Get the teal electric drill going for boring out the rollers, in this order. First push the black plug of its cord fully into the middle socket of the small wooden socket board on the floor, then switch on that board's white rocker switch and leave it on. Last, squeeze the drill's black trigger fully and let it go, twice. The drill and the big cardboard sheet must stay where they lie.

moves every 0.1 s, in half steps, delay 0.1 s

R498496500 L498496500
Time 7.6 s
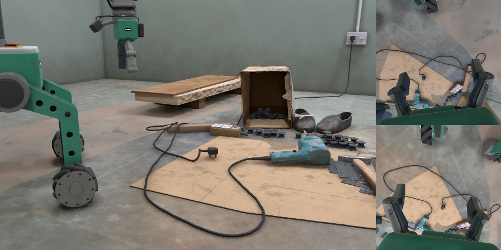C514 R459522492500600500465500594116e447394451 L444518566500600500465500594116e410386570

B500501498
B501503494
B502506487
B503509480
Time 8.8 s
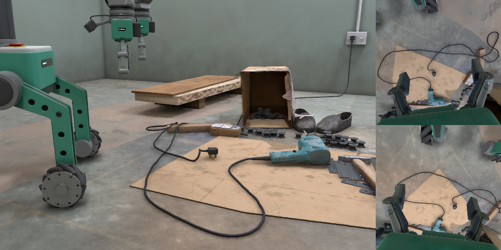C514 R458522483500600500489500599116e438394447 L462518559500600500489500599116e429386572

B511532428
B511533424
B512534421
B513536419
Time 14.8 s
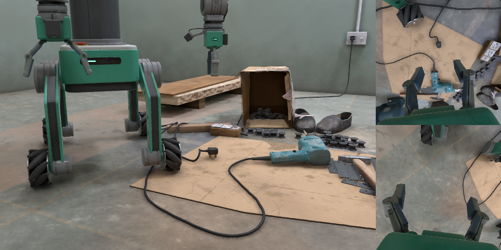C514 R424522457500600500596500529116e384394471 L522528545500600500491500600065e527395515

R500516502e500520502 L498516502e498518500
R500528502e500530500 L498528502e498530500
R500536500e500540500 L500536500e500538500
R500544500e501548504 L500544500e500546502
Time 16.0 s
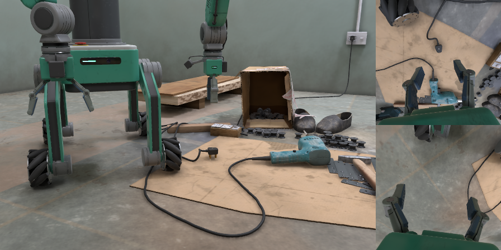C514 R424545457500600500596500529116e385418473 L522552545500600500491500600065e526418516

R500540500e500544500 L500542500e500544500
R500542502e502546502 L500542500e500544500
R500540502e500544500 L500540500e500542500
R500540502e500544502 L500540500e500542500
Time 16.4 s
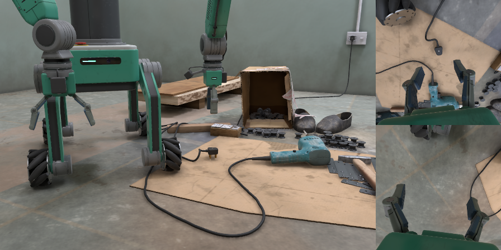C514 R424554457500600500596500529116e385427473 L522561545500600500491500600065e526427516

R500538500e500542498 L500538500e500540498
R500538500e500542498 L500538500e500542498
R500540500e500544502 L500542500e500544500
R498540500e500544502 L500542500e500544502
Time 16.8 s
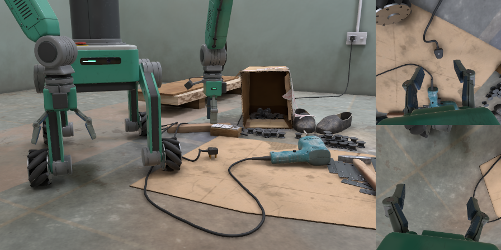C514 R424563457500600500596500529116e385436473 L522569545500600500491500600065e526436516

R500540502e500544502 L498540502e500542500
R500538500e500542498 L500538500e500540498
R500540502e500544500 L500540500e500542500
R500538500e500542498 L500538500e500542498
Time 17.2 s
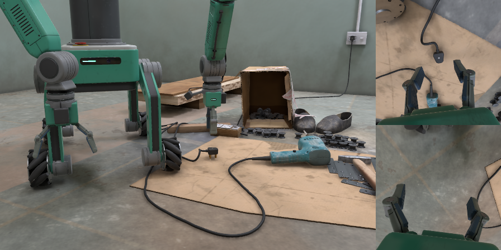C514 R424572457500600500596500529116e385445473 L522578545500600500491500600065e526445516

R500536500e499538494 L500536500e501540496
R500528500e498528483 L500528500e502534490
R500516500e499518487 L500518500e502522492
R500506500e499508496 Le500510498
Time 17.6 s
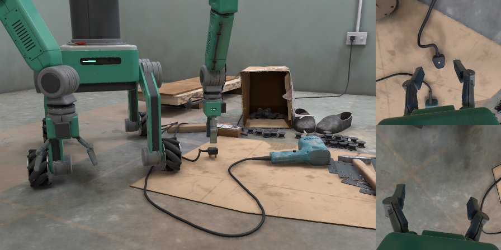C514 R424580457500600500596500529116e385452472 L522586545500600500491500600065e526453515

hold
L500500500
R500498500
hold
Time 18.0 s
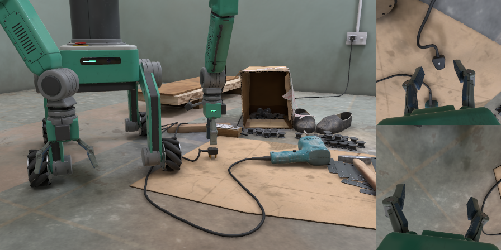C514 R424581457500600500596500529116e384453471 L522587545500600500491500600065e526454515

hold
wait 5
L500510500
L500522500
L498532502500502502500
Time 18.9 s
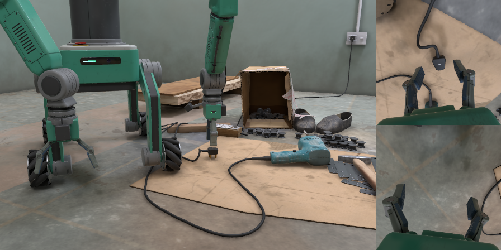C514 R424581457500600500596500529116e384453471 L522589545500600500491500600065e526455516

L498532500500504502500
L498528502500504500500
L500520500
L500510500
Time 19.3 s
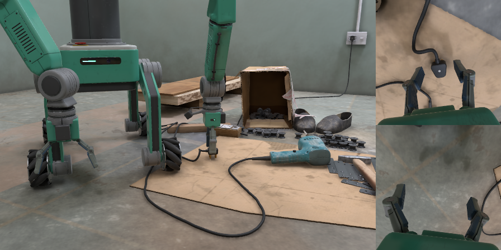C514 R424581457500600500596500529116e384453471 L521595545500600500493500600065e525459521

L500502500
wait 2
L500498500500500500460
L500498500500500500460
L500498500500500500460
hold
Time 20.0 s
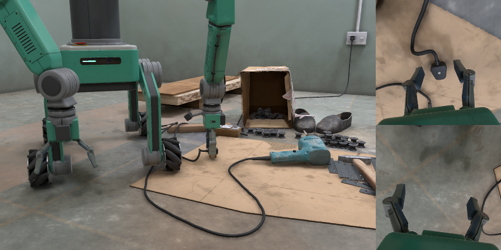C514 R424581457500600500596500529116e384453471 L521596545500600500493500600065e524461522

L500498500500500500460
L500498500500500500466
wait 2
L500490500
L502472502
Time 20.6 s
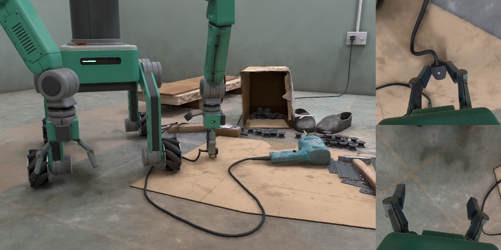C514 R424581457500600500596500529116e384453471 L521596545500600500493500600034e524461522

L506456518498504500500
L514448548500510500500e519476480
L522448577500514500500e524484495
L527454592500516500500e528494512
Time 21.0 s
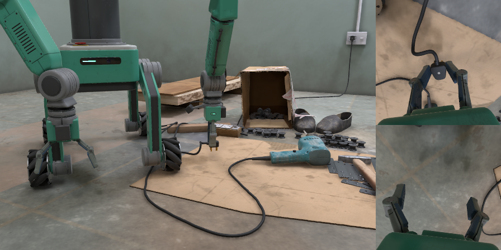C514 R424581457500600500596500529116e384453471 L523589550500600500496500600034e527456518

L529464601500516500500e527506526
L530474605502518500500e522516538
L530482607502518500500e519524545
L530490607500518500500e515530554
